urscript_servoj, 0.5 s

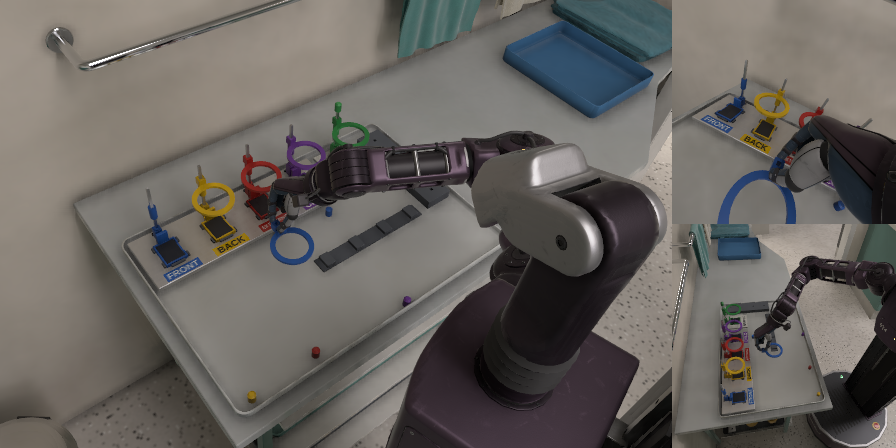R joints 49 65 -62 115 42 -57 78, 507 -227 871, 9 33 -94, 96 -29 -1, 4, tips 13 27 105, 13 50 105, 5 37 58, -8 34 51, -18 33 47. Torso joints 634. Base. Camera 49 306 1684, 35 -55 -76, -80 -60 7
servoj([0.8538, 1.1422, -1.0821, 2.0024, 0.7398, -0.9904, 1.3672])
rq_move(242)
set_thumb([0.013, 0.027, 0.105])
set_index([0.013, 0.050, 0.105])
set_middle([0.005, 0.037, 0.058])
set_ring([-0.008, 0.034, 0.051])
set_little([-0.018, 0.033, 0.047])
set_torso([0.634])
set_base([0.000, 0.000, 0.0000])

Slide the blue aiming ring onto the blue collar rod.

servoj([1.1306, 0.7399, -1.0993, 1.5524, 0.8349, -1.1194, 1.1713])
rq_move(255)
set_thumb([0.013, 0.031, 0.103])
set_index([0.014, 0.046, 0.104])
set_ring([-0.008, 0.034, 0.052])
set_base([0.000, 0.000, -0.0001])
